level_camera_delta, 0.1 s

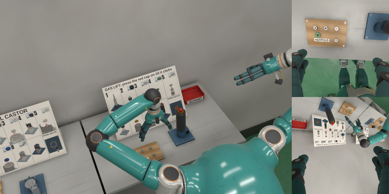R 330 898 1061, -77 57 28, -51 -29 -81, 126, tips 0 -75 146, 12 74 147, -12 74 147. L -53 1214 1051, 0 100 0, 93 0 37, 126, tips 0 75 145, 12 -74 147, -12 -74 147. Base. Camera 1404, -6 68 73, 100 8 0

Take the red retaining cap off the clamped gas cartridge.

R469529528489497486500i500500500m500500500 L500501501500500500500
